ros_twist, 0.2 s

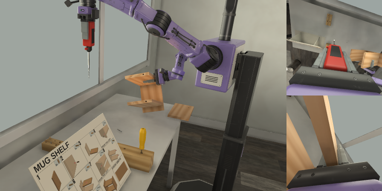R 475 94 1044, 91 28 -30, 38 -32 87, 22. L 533 551 1331, -1 0 -100, 25 -97 0, 46. Base. Camera -218 1367 1458, 45 -82 -34, -86 -50 7

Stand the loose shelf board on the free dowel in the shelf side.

right_twist: {linear: {x: 0.024, y: -0.079, z: -0.053}, angular: {x: -0.64, y: -0.15, z: 0.28}}
right_gripper: {position: 0.000}
left_twist: {linear: {x: 0.000, y: 0.000, z: 0.000}, angular: {x: 0.00, y: 0.00, z: 0.00}}
left_gripper: {position: 0.036}
cmd_vel: {linear: {x: 0.000, y: 0.000}, angular: {z: 0.00}}
